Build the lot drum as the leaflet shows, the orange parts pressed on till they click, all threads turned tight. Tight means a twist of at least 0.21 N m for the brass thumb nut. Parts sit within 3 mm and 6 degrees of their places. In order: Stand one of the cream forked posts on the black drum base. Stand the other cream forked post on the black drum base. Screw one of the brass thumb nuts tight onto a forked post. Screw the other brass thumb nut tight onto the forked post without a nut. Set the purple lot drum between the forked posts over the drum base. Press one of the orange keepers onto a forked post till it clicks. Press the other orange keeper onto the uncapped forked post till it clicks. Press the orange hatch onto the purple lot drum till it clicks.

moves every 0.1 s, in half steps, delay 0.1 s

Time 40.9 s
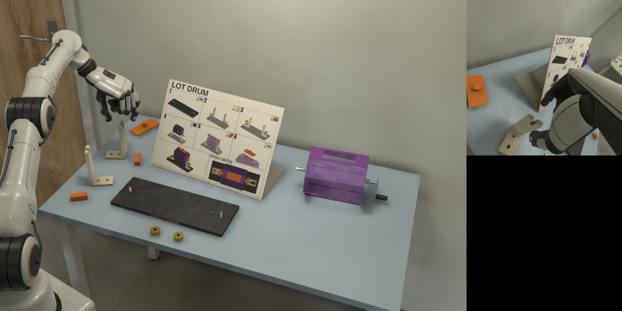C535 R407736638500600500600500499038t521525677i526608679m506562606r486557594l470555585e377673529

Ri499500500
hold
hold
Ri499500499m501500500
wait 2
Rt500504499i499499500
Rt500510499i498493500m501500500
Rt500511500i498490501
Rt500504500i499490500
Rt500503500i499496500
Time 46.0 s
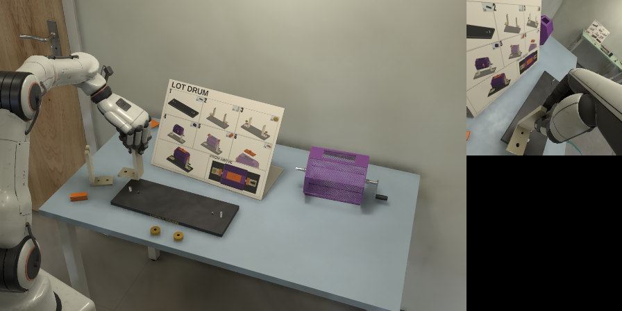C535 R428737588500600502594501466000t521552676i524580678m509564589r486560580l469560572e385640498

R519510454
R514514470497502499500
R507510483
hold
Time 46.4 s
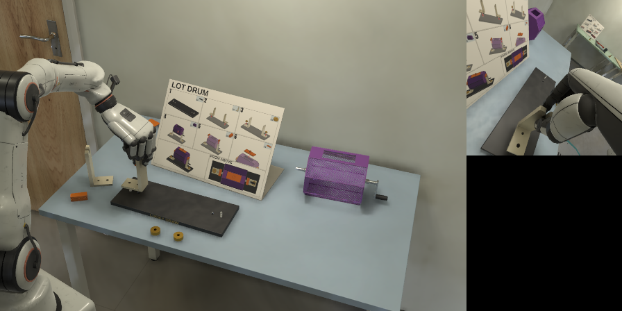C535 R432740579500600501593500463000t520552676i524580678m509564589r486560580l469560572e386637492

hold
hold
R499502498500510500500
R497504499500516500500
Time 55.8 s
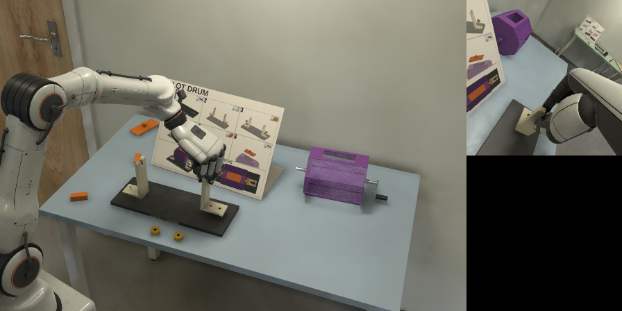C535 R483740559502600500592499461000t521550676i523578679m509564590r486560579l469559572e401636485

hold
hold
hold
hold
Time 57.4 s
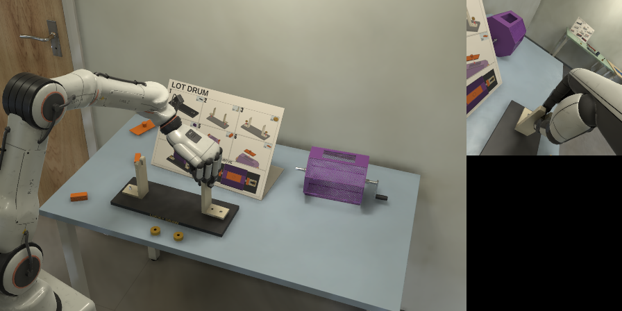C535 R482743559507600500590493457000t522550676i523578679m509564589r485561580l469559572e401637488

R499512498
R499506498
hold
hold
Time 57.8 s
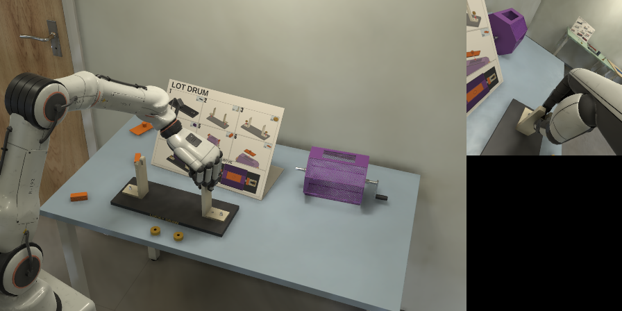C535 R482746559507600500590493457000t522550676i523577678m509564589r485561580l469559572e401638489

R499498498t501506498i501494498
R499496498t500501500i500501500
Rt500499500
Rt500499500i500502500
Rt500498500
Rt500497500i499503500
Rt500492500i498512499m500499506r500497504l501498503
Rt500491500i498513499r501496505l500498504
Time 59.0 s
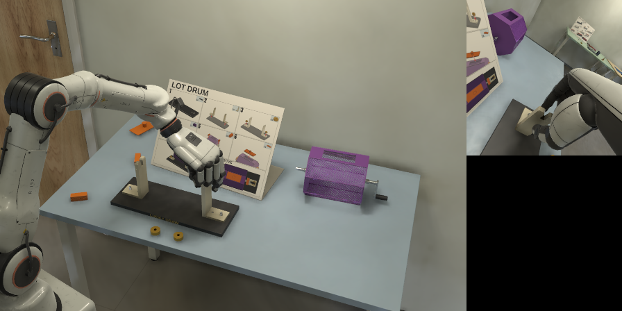C535 R482745559507600500590493457016t521540677i522593678m509562600r486558589l469556580e401638488

R467486454508498498500t500489500i500511500m500500503r500500503l500500502
R447524429514498497500m500500503r500500503l500500502
R438552417523496497500m500500503r500500503l500500502
R441570418527494495500l501500502
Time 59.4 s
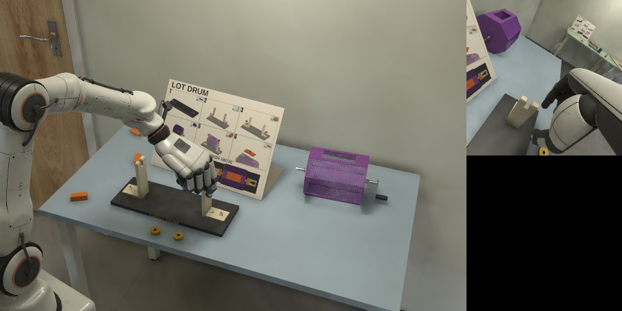C535 R474745549509599508590495458032t521529676i522604678m509563603r486557592l469556582e395632478

R447574426525496496500
R454566438520498499500l501499501
R470550460
R483536477503500501500
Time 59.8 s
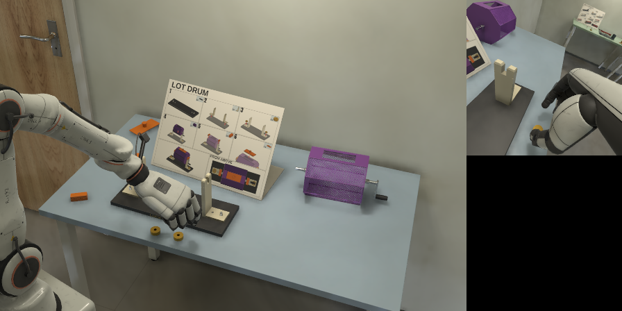C535 R464760535511596525592500460033t521529676i522604678m509562605r486557594l470556584e388628464

R494516492
hold
hold
hold
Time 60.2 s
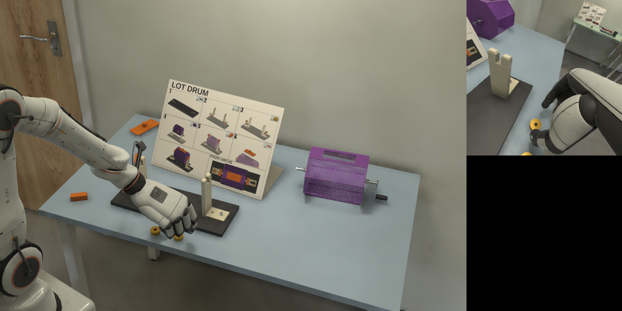C535 R463763533511596526592500460033t521529676i522604678m509562605r486557594l470555584e388628465

hold
hold
R503500501
hold
hold
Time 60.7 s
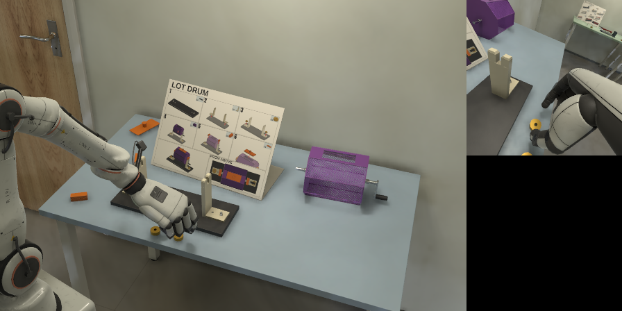C535 R463763534511596525592500460033t521529676i522604678m509562605r486557594l470555584e388628465

hold
R498522501t500504500i499496500
R496544502t500505500
R497548499i500496500
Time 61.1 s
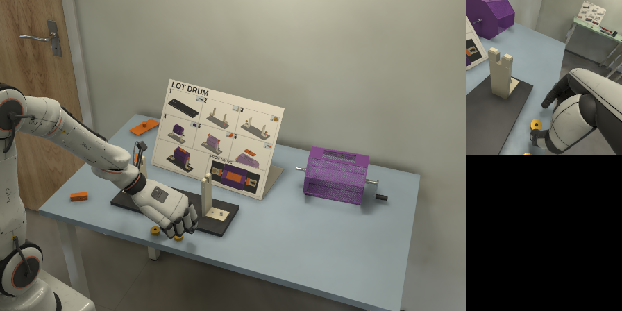C535 R463765534511596525592500460032t521529676i522603678m509562605r486557594l470555584e389629467

R499536498t500504500i500495500
R499518498t500504500i500495500
Ri500495500
Rt500504500i500495500
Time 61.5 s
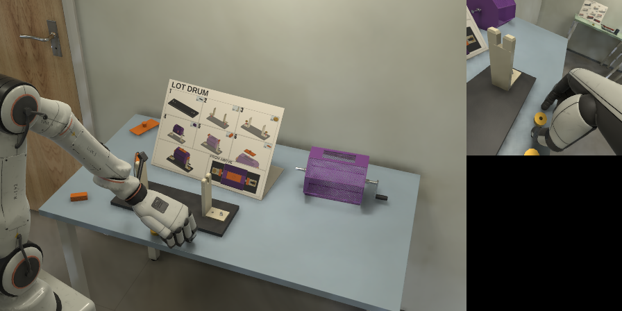C535 R463773534511596525592500460024t521535676i521598678m509562605r486557594l470555584e393630473

Rt500504500i500495500
Rt500504500i500495500
R501502497t500504500i500495500
Rt499505500i500495500
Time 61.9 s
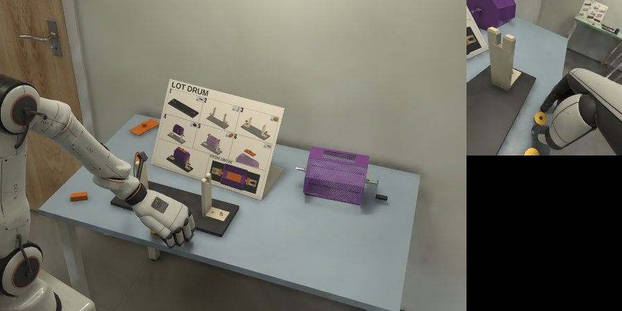C535 R463773534511596526592500460018t522538677i522592678m509562605r486557594l470555584e393630473

Ri500494500
Rt499505500i500494500
Rt499502499i500498499
Rt500506498i501496498m500500499r500500499l500500499
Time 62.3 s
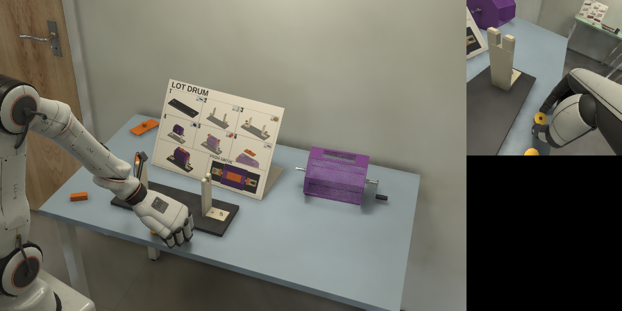C535 R463772534511596526592501460013t522540677i522587679m509562605r486557594l470555584e393630473

Rt500510497i501492497m500499495r500500496l500500497
R499498498t500512497i501491497l501501496
R499482498500498500500m500500495r500500496l501501496
R502458499500492500500t501509498i501493498m500500495r500500496l501501496
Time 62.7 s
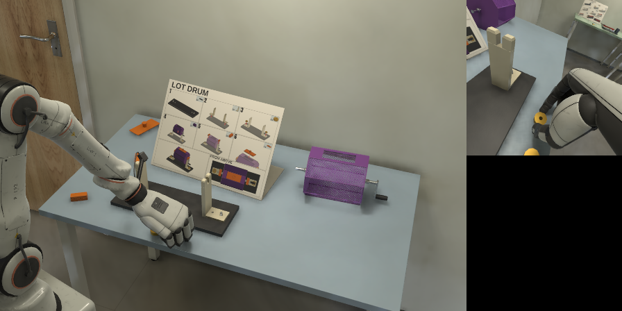C535 R463773534511596525592501460011t521541676i522586678m509562601r486557591l470556582e393630473

R504428495500478500500t502508499r500500496
R504408491500464500500t501504499i500497499m500500496r500501496l500501497
R508412489500460500500t501506499i500496499m500500496r500501496l500501497
R513424491500458500500t501507499i501494499m500500496
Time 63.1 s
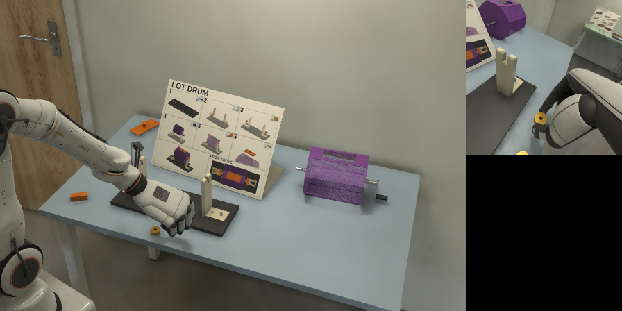C535 R463759533507596527597500475011t521541677i522586678m510562596r486557586l470557577e385627458

R519438497500460500500t501508498i501492498m500501496r500501497l500501497
R523452506500466500500t501509498i501491498r499501497
R524464512500470500500t501510497i501490497m500501497l500501498
R525472514500472500500r499502498l500501499
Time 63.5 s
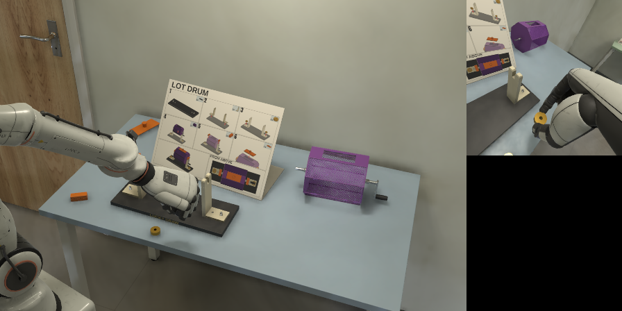C535 R466746533499596528600500503012t521542676i522587678m510563592r486559582l469558574e377627447

R524476515500474500500l500501499
R523480513500478500500t502509498
R520482512500480500500
R520482512502478499500
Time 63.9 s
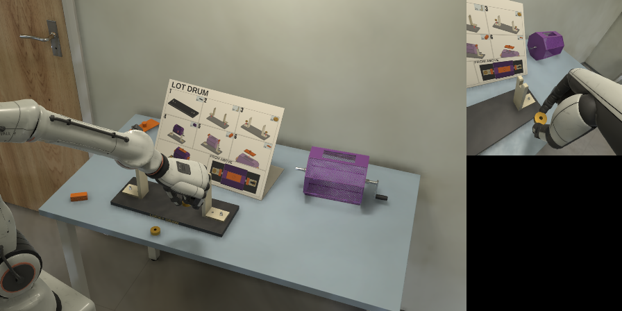C535 R471740536494596526598500522011t521542676i522586678m510563590r485560580l469559573e378627449

R521484514503478501500
R522484516501478502500
R524484519500476500500
R527482522502472499500
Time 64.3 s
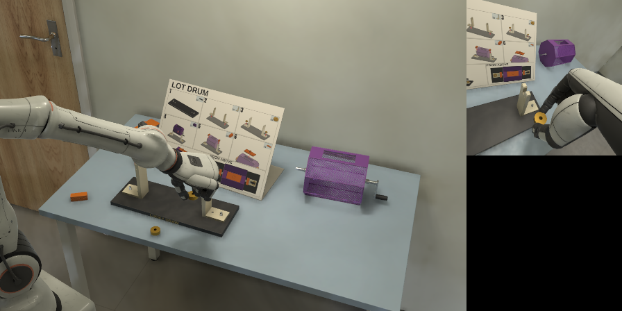C535 R475737540489596525593501537012t522542676i522586678m510563590r485560580l469559572e382627452

R534482525502466499500
R542482532502460499500
R550484539502454499500
R553510540503450501500
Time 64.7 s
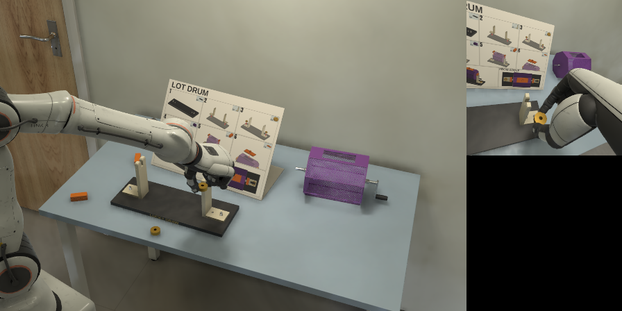C535 R483733545484596521581500559012t522542676i522586678m510563590r485560580l469559572e392628458

R553542540503446501500
R544568536503446501500
R527588522503452501500
R508594507503466501500
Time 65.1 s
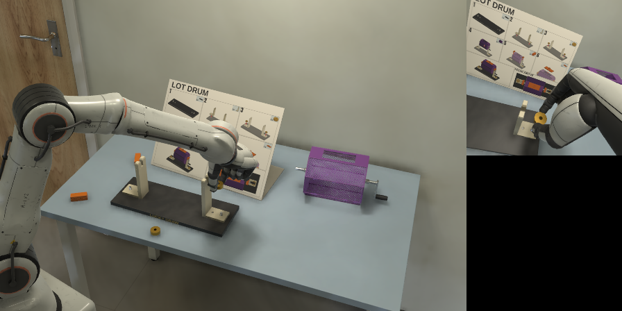C535 R493740554477596513552501586012t522542676i522586678m510563590r485560580l469559572e414636470

R500582500502484499500
R496558497502496499500
R496542497
R497530499i501492497m499501499r500501499
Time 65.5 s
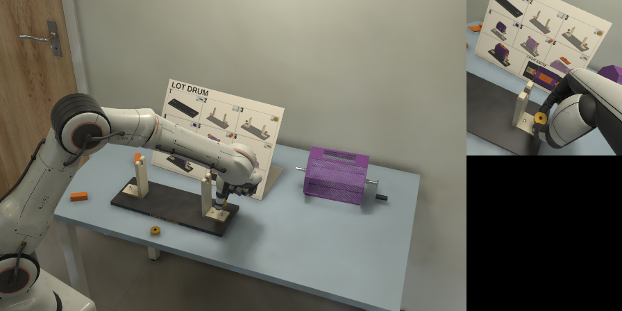C535 R495757555474596510537501593012t522542676i522586678m510563590r485560580l469559572e426643475

R497516499t501508499i501493498
Rt501505499i501496499
Rt501504499m500499503r500500502l501499502
Rm500499504r500499503l501499503
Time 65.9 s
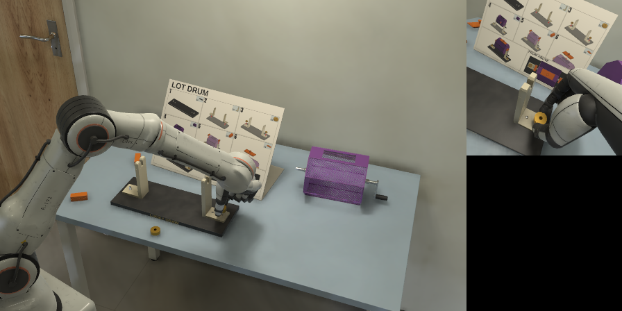C535 R494762555474596510537500593012t522542677i522587678m509564589r486561580l469559572e428645476

Ri500495499m500499504r500499503
Rm500499503r500499502l501499502
hold
R497496499
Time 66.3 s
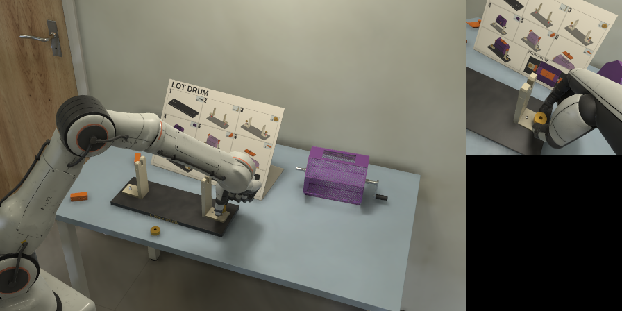C535 R494762555474596510538500593012t522542676i522587678m509563593r486560583l469558575e428644476

hold
R497498499
hold
hold
R498502501
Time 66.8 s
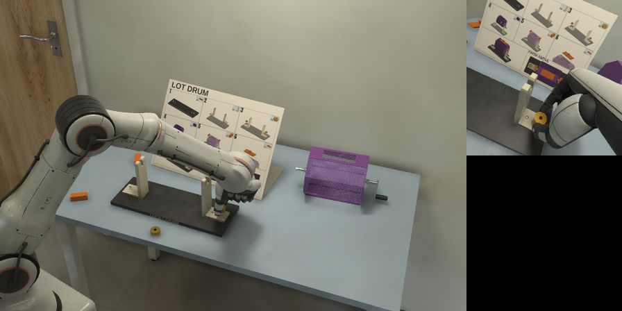C535 R494762555474596510538500593012t522542676i522587678m509562594r486559584l469558576e427644476

R498506501
R498510501
R498510501
R497510499
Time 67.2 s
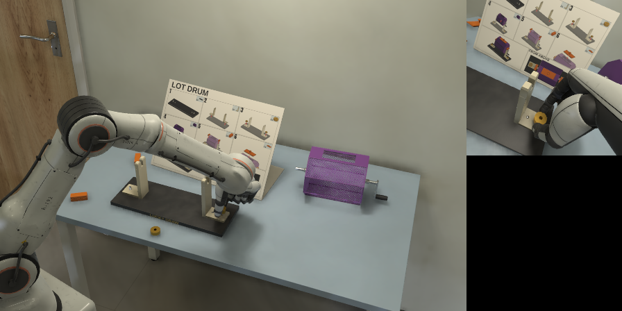C535 R494764555474596510538500593012t522542676i522587678m509562594r486559584l469558576e428645476

R499510498
R499506498
Ri501494498
Rt500505499i501493498
Rt500506499i501492498m500501499r500501498l500501499
Rm500501498l500501498
Rt500503499i500497499m500500499r500500499l500500499
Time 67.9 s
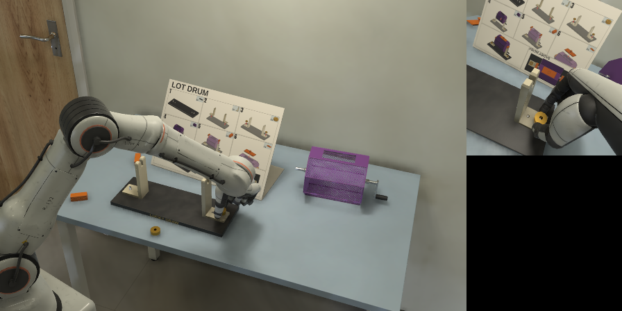C535 R494765555474596510538500593011t523542676i522587678m509562594r486559583l469558576e429646477

R497498499t500499500i500501500m500499501r500499501l500499501
hold
R498500501t500498500i500502500
R501500502t500498500i500502500
R503500505t500496500i499504500
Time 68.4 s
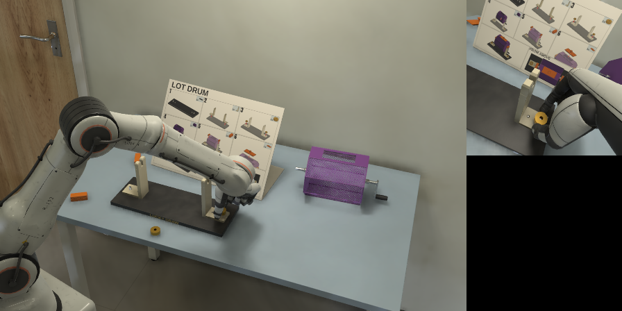C535 R494765556474596510538500593014t523540676i522589678m509562594r486559583l469558576e429646477

R502500504502500499500t499495500i499507500m500500503r500499503l501500502
Rt499495500m500501506
Rt499496500m500500506l500500502
Rt499500500m499501505r500500503l500500502
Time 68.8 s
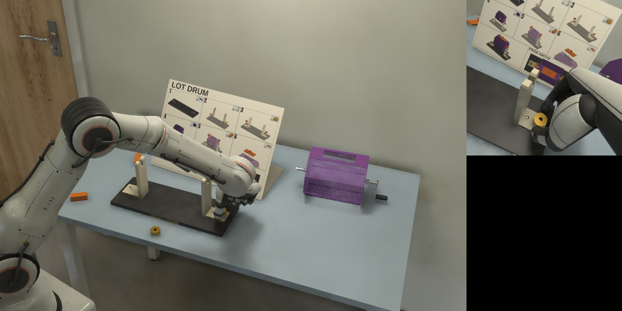C535 R495766557475596511537500593023t522534676i521596678m509562598r486558586l469557577e429646477

R497498499t499503500m499500503l500500502
R489496513t500504500m500500503r500500503l501500502
R477496530m500500503r500500503l500500502
R484496542m500500503r500500503l500500502
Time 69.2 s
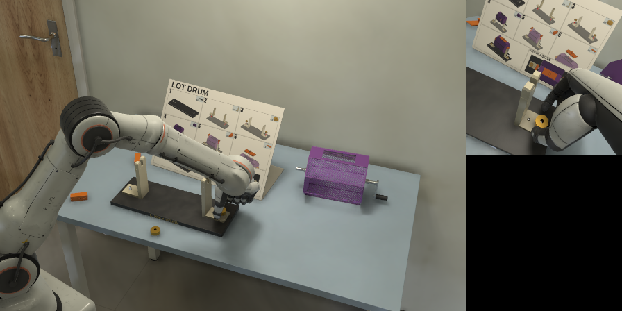C535 R493766558475596511538500593024t521533677i521597678m509562602r486558589l469557580e429646478

R503496548m500500503r500500503l500500502
R529496539t500506499r500500503l501500502
R548498527t497508499r500499502
R551498498501500497500t494507499l501499501
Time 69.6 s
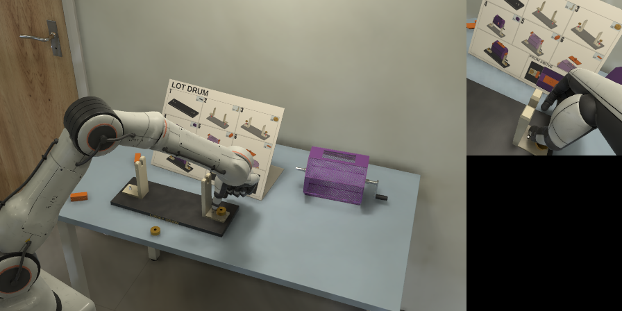C535 R495765567474596510538500593022t527536677i521597678m509562605r486558593l469557582e430648482

R537500463t493502500l500499501
R515498447t496500500l500499501
R493500445t497496501
R470500460t499494501l501499501
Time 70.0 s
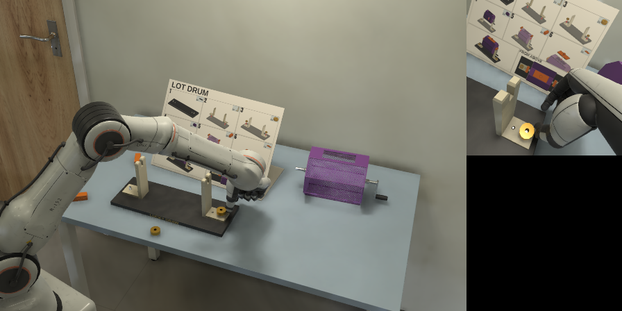C535 R502765561475596511538499593015t519543676i521597678m509562605r486557594l469556584e434651481

R456498480t502494501
R452500507t503495501
R460500530t505497500
R480498544t504500500
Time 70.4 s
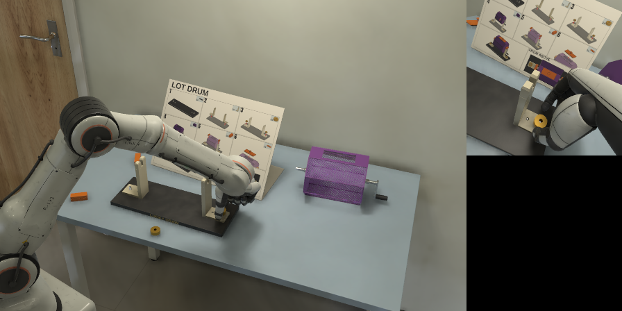C535 R493766558475596511538499593024t518533677i521597678m509562605r486557594l470555584e429646478

R503496548t504504499
R529498541t501507499
R549498528t499508499
R551498498t495508499
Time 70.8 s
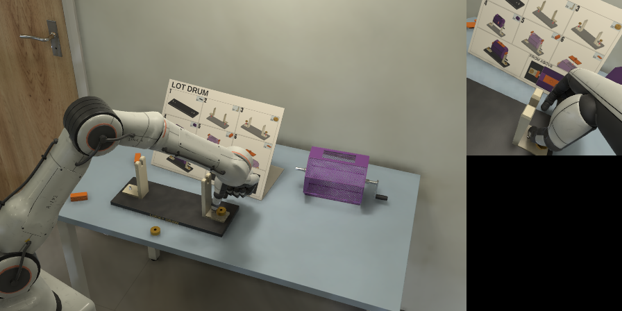C535 R495765567474596510538500593024t528534677i521597678m509562605r486557594l470555584e430648482

R539498463t492503499
R517498446t493499500
R494500446t494494501
R471500461t497490502
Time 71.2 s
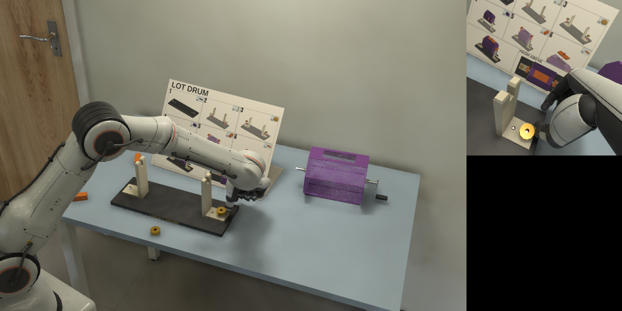C535 R502765561475596511538499593012t520545675i521597678m509562605r486557594l470555584e433650480

R454500477t499490502
R451500506t503492502
R459500529t505496501
R480498544
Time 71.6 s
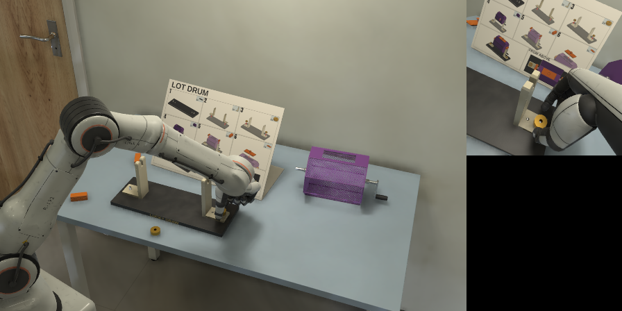C535 R493765558475596511538499593025t517532677i521597678m509562605r486557594l470555584e429646478

R503498548t504503500
R529498539t502505499
R548498527t499508499
R553498497t495509499
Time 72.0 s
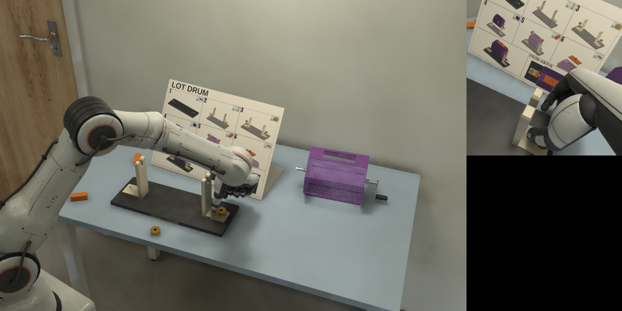C535 R495765567474596510538500593026t528532677i521597678m509562605r486557594l470555584e430648482

R541500462t492505499
R517500446t492501500
R493500445t494495500
R471500459t497492501
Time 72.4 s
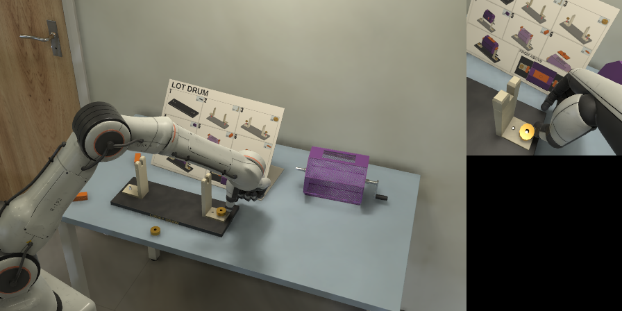C535 R502765561475596511538499593013t519545675i521597678m509562605r486557594l470555584e434651481

R454498477t500491501
R451498506t502494501
R459498529t504497501
R481500542t504500501
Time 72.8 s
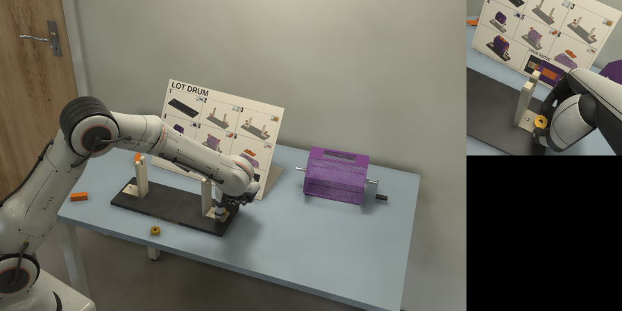C535 R493766558475596511538499593025t517533677i521597678m509562605r486557594l470555584e429646478

R503498548t504504500
R530498540t502506500
R548496527t499509499
R553498497t495509499
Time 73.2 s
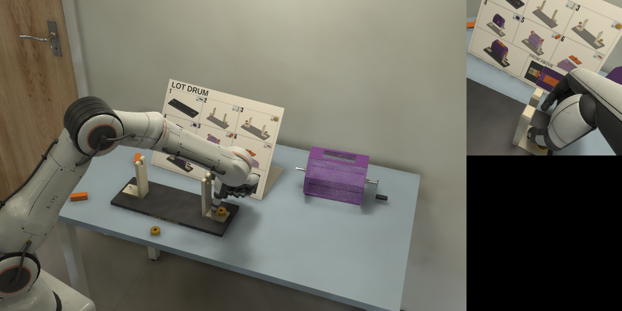C535 R495766567474596510538500593025t528533678i521597678m509562605r486557594l470555584e430648482

R541500462t492504499
R517500446t493500499
R493500445t494495500
R470500460t497492501
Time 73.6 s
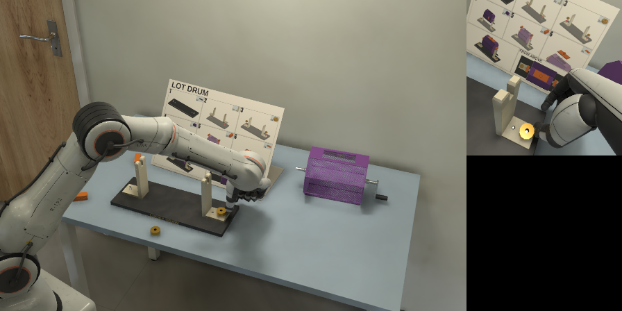C535 R502766561475596511538499593013t519545675i521597678m509562605r486557594l470555584e434651481

R455498479t500491501
R453498505t503494501
R461498529t504497501
R482498543t504500501
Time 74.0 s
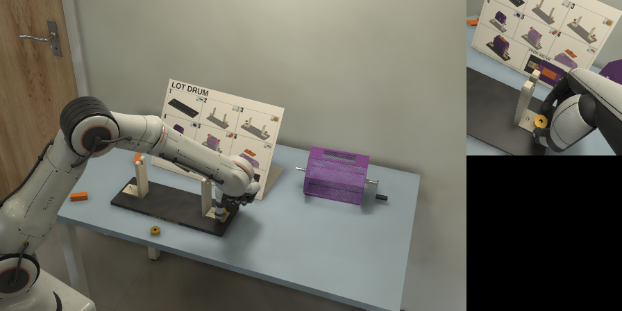C535 R493766558475596511538499593024t518533676i521597678m509562605r486557594l470555584e429646478

R505498547t504504500
R528498540t503508499
R549498528t500511498
R553498497t495510498
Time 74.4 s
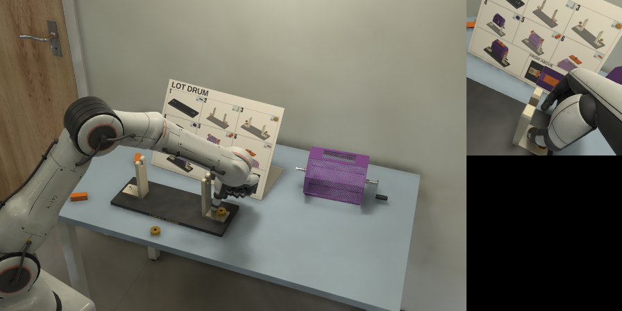C535 R495766567474596510538500593025t528533677i521597678m509562605r486557594l470555584e430648482

R542500464t493505499
R515498447t495501500
R492498446t496496501
R470500460t498492502
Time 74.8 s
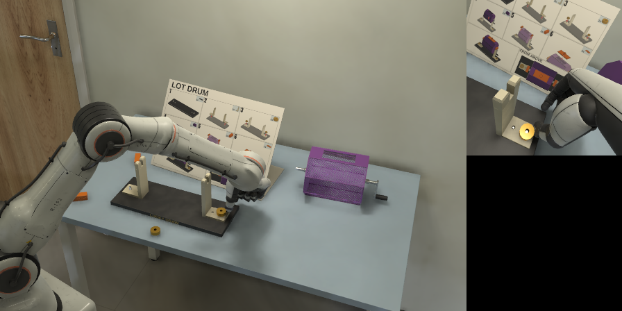C535 R502766561475596511538499593012t520545675i521597678m509562605r486557594l470555584e434651481

R455500479t500491502
R451500506t503491502
R460498530t505496501
R482498543t505499500
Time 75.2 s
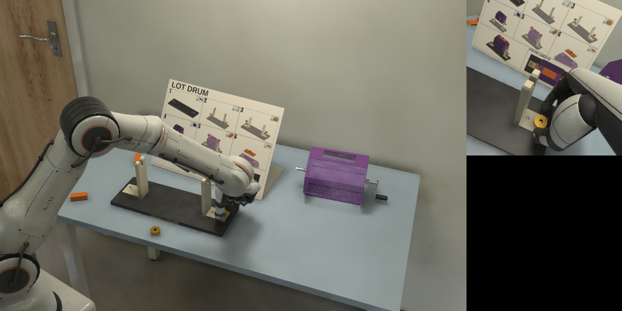C535 R493766558475596511538499593024t518533677i521597678m509562605r486557594l470555584e429646478

R505498547t504503500
R529498541t503508499
R546496532t503517498
R551496507t501528497
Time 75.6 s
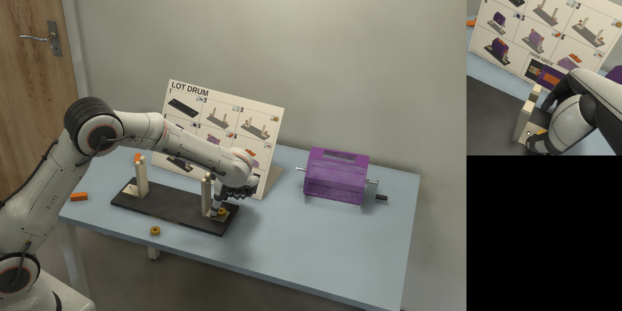C535 R495766566474596509537501593046t525511678i521597678m509562605r486557594l470555584e430648482

R546494476t495537496
R530494455t487538495
R516492449t482535494
R497492459t479531494
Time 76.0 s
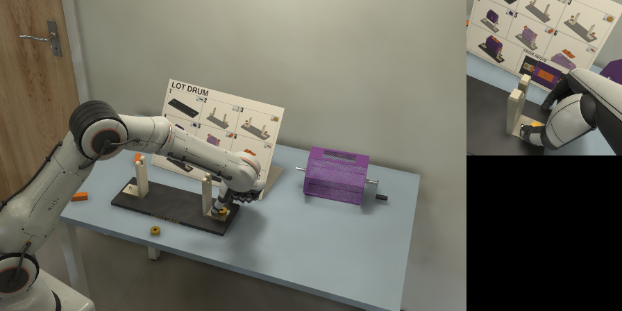C535 R498767561474596511539500592030t541528677i521597678m509562605r486557594l470555584e433650481

R477492478t483530493
R471496497t489523493
R483496502t494516495
Rt499511497
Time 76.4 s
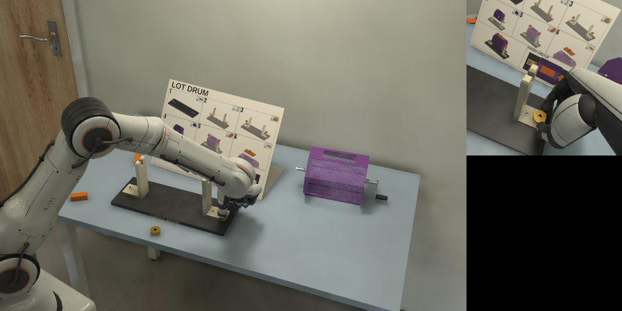C535 R495766556475596511538499592010t513548673i521597678m509562605r486557594l470555584e430646477

Rt504507498
Rt506505499
R505494502t508503500
R512492498t509501501
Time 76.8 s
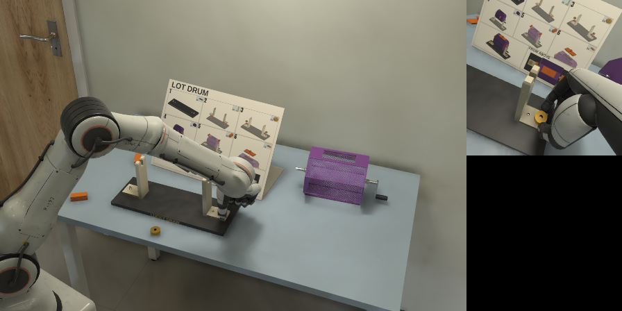C535 R495766556475596511538500593010t512547673i521597678m509562605r486557594l470555584e429646477

R512482498t510500501
R508470498t508499501
R502464499t506498501
R499470498t501494501
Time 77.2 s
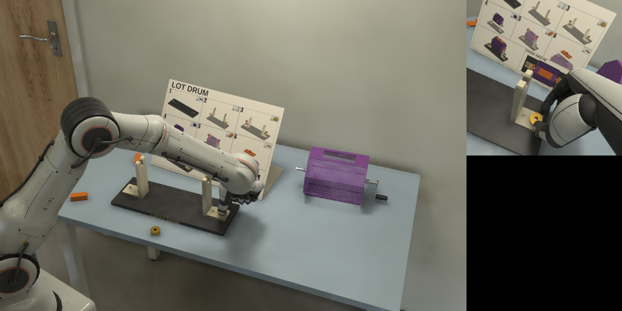C535 R497762556475596511538499593012t523546675i521597678m509562605r486557594l470555584e429646477

R499480498t498492501
hold
hold
hold
